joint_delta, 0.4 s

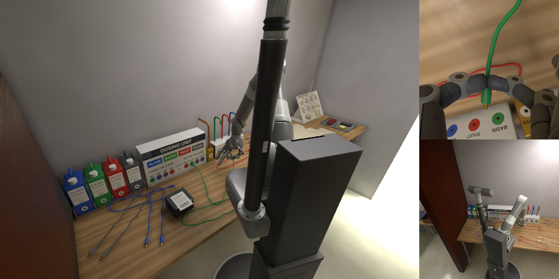R joints 20 41 18 117 -28 23 -80, 552 -18 104, 9 6 -99, 2 100 6, 0, tips 0 -14 158, 30 97 175, 0 8 161, -30 97 175. Torso joints 862. Base. Camera -442 389 841, 85 -21 -48, -25 -97 -1

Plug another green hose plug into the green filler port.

R541615560352418588292500t500515491i500502499m500475482r500502499
